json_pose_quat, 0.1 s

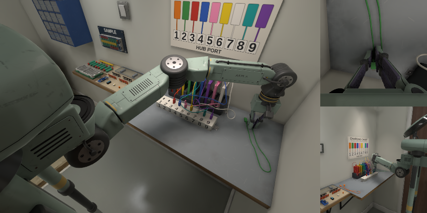R 763 -382 18, 0 0 -100, -29 96 0, 9. Base. Camera 168 -330 534, 58 47 -66, 60 -80 -4
{"arm": {"position": [0.763, -0.382, 0.018], "rotation": [0.001, -0.149, 0.989, -0.001], "gripper": 0.009}, "base": [0.000, 0.000, 0.000]}

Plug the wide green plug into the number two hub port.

{"arm": {"gripper": 0.042}}
